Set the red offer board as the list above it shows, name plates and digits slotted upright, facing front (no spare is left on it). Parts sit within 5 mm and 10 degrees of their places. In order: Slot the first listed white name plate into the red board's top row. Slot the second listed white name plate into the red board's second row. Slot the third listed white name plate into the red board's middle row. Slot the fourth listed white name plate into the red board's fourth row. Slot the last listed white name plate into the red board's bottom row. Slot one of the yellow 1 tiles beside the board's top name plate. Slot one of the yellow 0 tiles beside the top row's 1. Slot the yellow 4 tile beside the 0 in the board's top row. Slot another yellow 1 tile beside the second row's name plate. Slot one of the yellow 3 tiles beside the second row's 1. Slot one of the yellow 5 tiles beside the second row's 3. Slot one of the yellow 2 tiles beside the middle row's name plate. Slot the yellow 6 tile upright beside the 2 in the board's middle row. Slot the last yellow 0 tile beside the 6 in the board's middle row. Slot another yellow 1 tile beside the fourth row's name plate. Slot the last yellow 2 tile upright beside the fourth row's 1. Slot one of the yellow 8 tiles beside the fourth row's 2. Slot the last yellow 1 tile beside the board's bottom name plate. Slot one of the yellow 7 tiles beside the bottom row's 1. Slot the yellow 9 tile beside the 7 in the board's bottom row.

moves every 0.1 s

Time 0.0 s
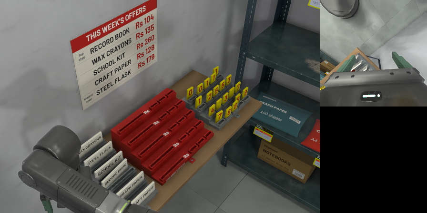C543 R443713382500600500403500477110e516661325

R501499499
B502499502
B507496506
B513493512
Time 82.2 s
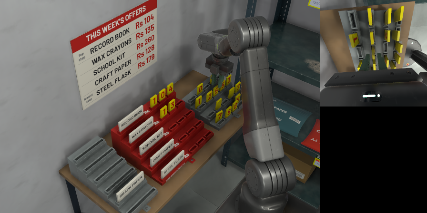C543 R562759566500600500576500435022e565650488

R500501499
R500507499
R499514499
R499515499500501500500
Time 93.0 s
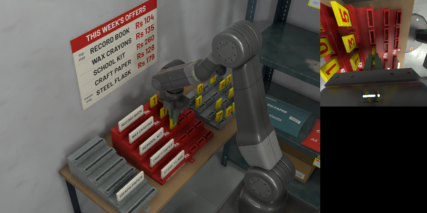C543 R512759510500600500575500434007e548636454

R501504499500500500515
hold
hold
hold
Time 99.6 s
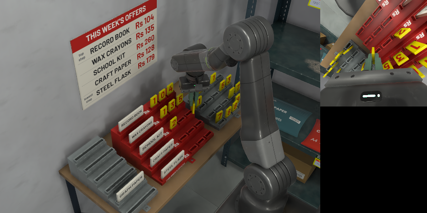C543 R531753526501600500400501494007e557635460

R477500483500553501500
R479501484500550500500
R483502487500541500500
R487504490500529501500
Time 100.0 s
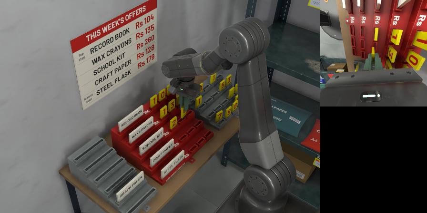C543 R522754520500600500418500557007e554635457

R492505494500516501500
R497504497500507500500
R499502498
hold
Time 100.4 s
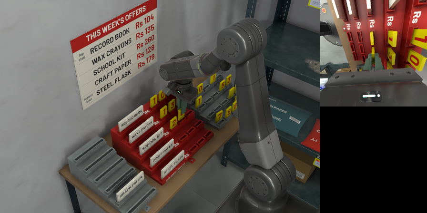C543 R520755519500600500424500565007e552636457

hold
hold
R501503500
R502506501
R502509501500501500500
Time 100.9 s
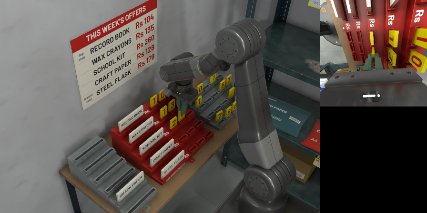C543 R521757520500600500424500566007e552636458

R501510500
R500508499
R500504499500500500515
hold
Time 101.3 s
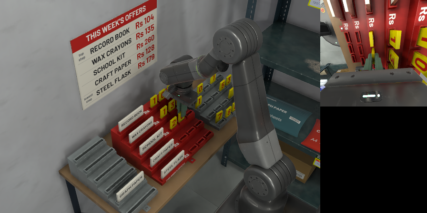C543 R521760520500600500425500566007e550637460

R501500499
hold
hold
hold
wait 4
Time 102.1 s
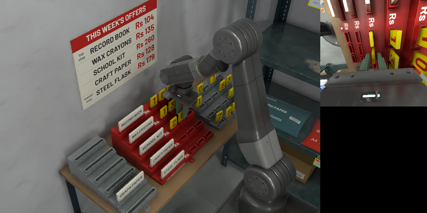C543 R521760520500600500425500566022e550637460

R500492499
R501483501
R505472509
R510465519
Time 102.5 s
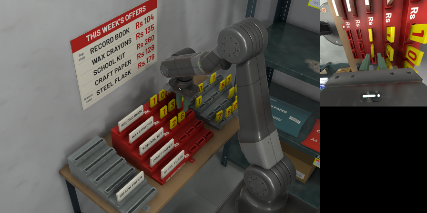C543 R521753521500600500425500566022e553636457

R517470530500499500500
R521480540
R523491546
R523499547
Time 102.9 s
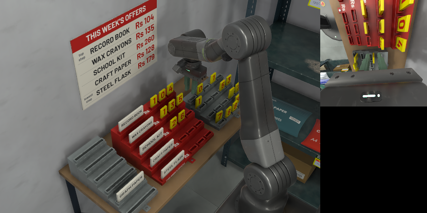C543 R531744540500600500424500565022e557637464

R523505546
R523510545501499500500
R522516542
R519520536
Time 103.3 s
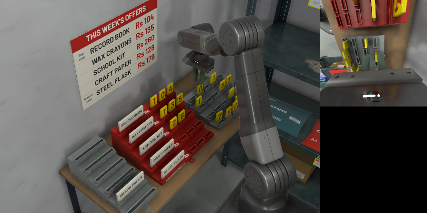C543 R541750560500600500424500565022e557645479

R512519524
R506514511
R502507502
hold
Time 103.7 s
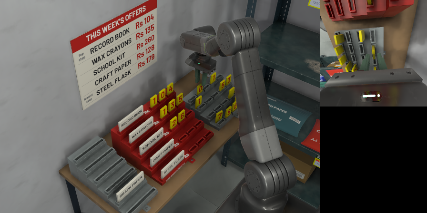C543 R543755565500600500424500565022e557650486

R500499499
hold
R500500499
R500507498
R499514498
R499515499500501500500
